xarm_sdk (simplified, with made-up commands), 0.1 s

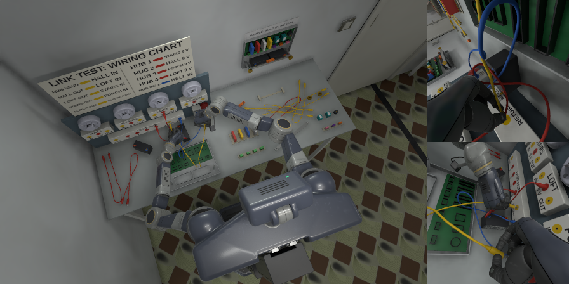R 596 64 162, -7 -16 -98, 42 89 -17, 0, tips 17 35 106, 19 55 109, 7 45 62, -10 43 56, -22 42 50. L 671 243 86, 93 15 -33, -6 96 26, 0, tips 14 -39 125, 16 -55 126, 6 -45 63, -10 -43 56, -22 -41 52. Base. Camera 11 177 1474, 35 -9 -93, -32 -95 -3
right.set_servo_cartesian([596.2, 64.5, 162.1, -169.9, 0.1, 155.0])
right.set_gripper_position(4)
right.move_thumb(17.1, 34.8, 106.0)
right.move_index(18.5, 55.3, 108.6)
right.move_middle(6.8, 45.1, 62.3)
right.move_ring(-10.4, 43.2, 55.7)
right.move_little(-22.2, 42.0, 50.4)
left.set_servo_cartesian([671.4, 242.7, 86.4, 141.8, 64.9, 148.4])
left.set_gripper_position(0)
left.move_thumb(14.5, -38.8, 124.9)
left.move_index(16.5, -55.4, 126.2)
left.move_middle(6.3, -44.7, 63.2)
left.move_ring(-10.1, -43.0, 56.4)
left.move_little(-21.7, -41.3, 51.7)
base.move(0.0, 0.0, 0.0)

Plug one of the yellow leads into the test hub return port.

right.set_servo_cartesian([596.1, 64.5, 162.2, -169.9, 0.1, 155.0])
right.set_gripper_position(5)
right.move_thumb(18.2, 46.8, 99.0)
right.move_index(21.5, 42.4, 99.7)
right.move_ring(-10.8, 42.7, 55.5)
right.move_little(-21.4, 41.2, 51.0)
left.set_servo_cartesian([674.7, 242.9, 86.2, 141.4, 65.1, 148.0])
left.move_thumb(16.2, -48.3, 122.0)
left.move_index(17.7, -45.2, 123.2)
left.move_middle(6.3, -44.6, 63.1)
left.move_ring(-10.2, -43.2, 56.2)
left.move_little(-21.3, -41.3, 51.7)
base.move(0.0, -0.1, 0.0)
